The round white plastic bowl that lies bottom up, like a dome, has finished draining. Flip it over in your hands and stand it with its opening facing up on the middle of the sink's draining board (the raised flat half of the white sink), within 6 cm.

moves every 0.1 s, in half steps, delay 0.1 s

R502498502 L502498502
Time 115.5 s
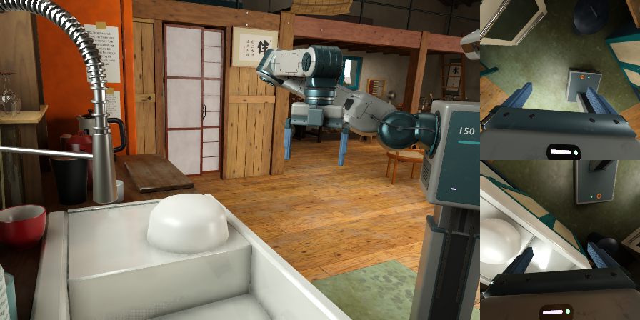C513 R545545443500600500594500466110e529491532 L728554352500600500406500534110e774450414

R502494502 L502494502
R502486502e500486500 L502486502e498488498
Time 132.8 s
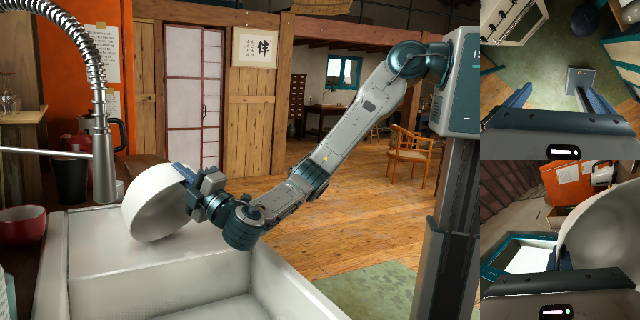C513 R466548438428462558470592524002e553567484 L728507352500600500406500534110e774403414

R504484501
hold
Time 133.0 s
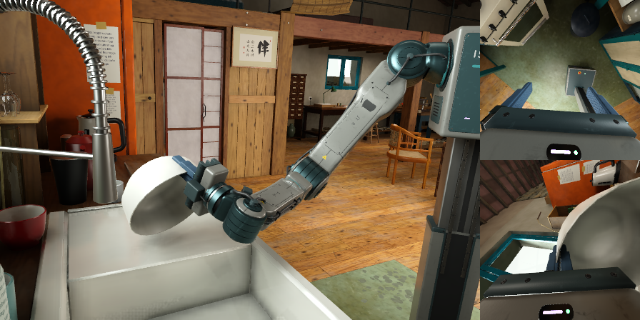C513 R467545438428461558470592524002e552567484 L728507353500600500406500534110e774403414

hold
hold
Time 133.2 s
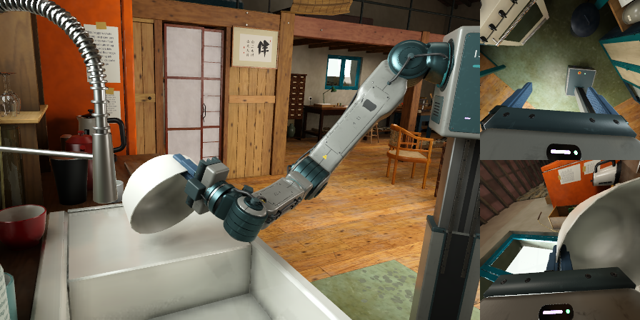C513 R467544438428461558470592524002e552567484 L729507352500600500406500534110e774403414

R498488502509498482500
R496482503520498460500
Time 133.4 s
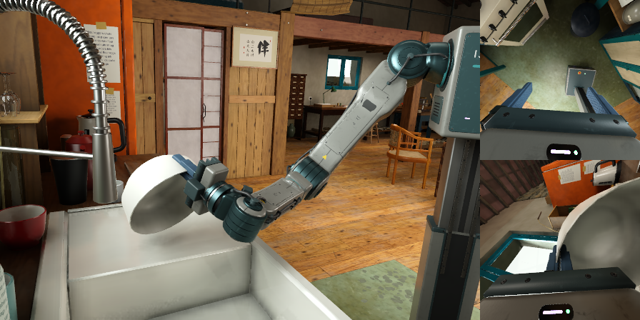C513 R466544438428461558470592524002e552567484 L728507352500600500406500534110e774403414

R492478503527496445500
R490482504530496438500
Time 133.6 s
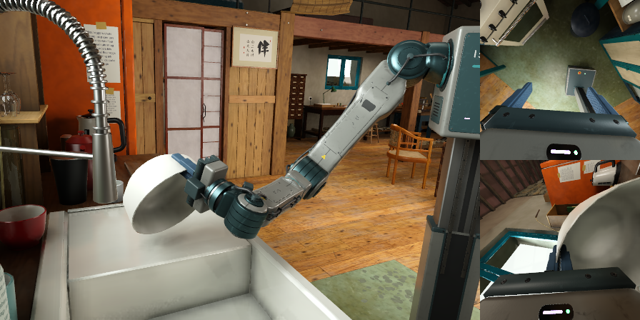C513 R466544438425465556477593527002e551566486 L728507352500600500406500534110e774403414

R488490502530494438500
R486496500530492436500
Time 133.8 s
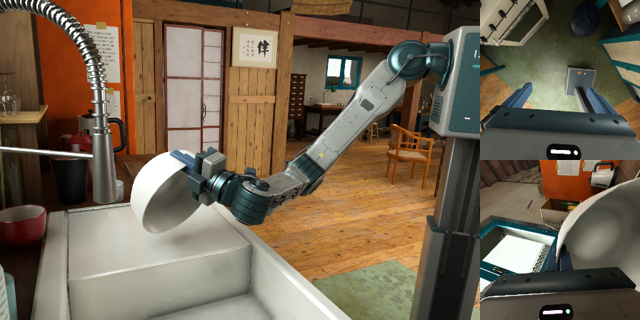C513 R465542438419474553493594535002e549565490 L728507352500600500406500534110e774403414

R482506501530488436500
R482512503530488434500
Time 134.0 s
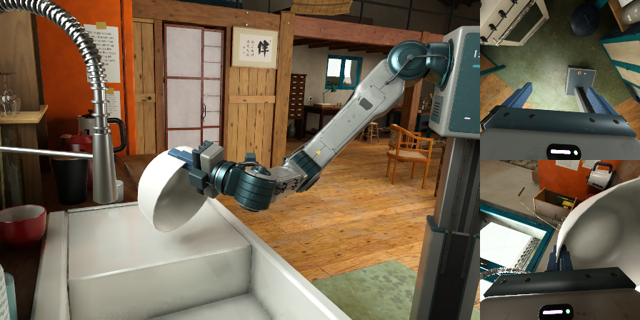C513 R464542438415485550509590542002e547563492 L728507352500600500406500534110e774403414

R481520505530486436500
R481524507530484434500
